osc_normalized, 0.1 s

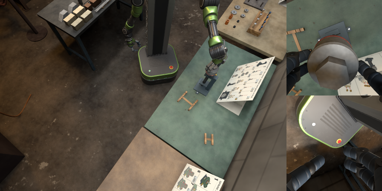R 100 -253 645, -4 54 -84, -72 57 40, 29, tips 0 -24 145, 12 23 147, -12 23 146. L 669 211 1020, 0 0 -100, -33 94 0, 68, tips 0 42 145, 12 -43 147, -12 -43 147. Base. Camera 1236 -357 2042, -40 5 -92, 16 99 -2

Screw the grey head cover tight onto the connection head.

[0.000, 0.000, 0.000, 0.000, 0.000, 0.000, 0.54, 0.000, 0.000, 0.000, 0.000, 0.000, 0.000, 0.000, 0.000, 0.000, 0.009, 0.001, 0.006, 0.002, -0.005, -0.338, 0.15, 0.000, 0.017, 0.004, 0.000, -0.018, 0.000, 0.000, -0.018, 0.000, 0.000, 0.000, 0.000]
